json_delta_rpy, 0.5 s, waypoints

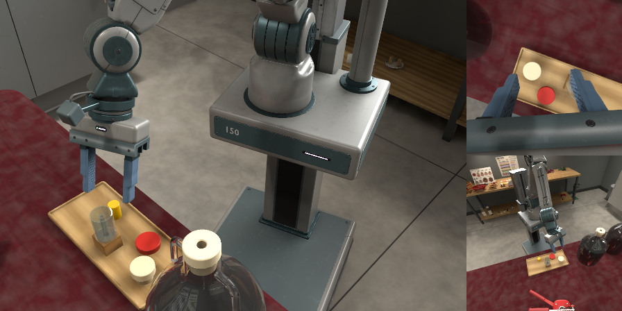R 543 -104 223, 35 4 -94, 11 -99 0, 60. Camera 942 305 754, -68 -33 -65, -43 90 0

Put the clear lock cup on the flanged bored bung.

{"arm": {"position": {"x": -32.6, "y": -70.8, "z": -111.0}, "rotation": {"roll": -0.6, "pitch": 0.1, "yaw": -9.5}}}
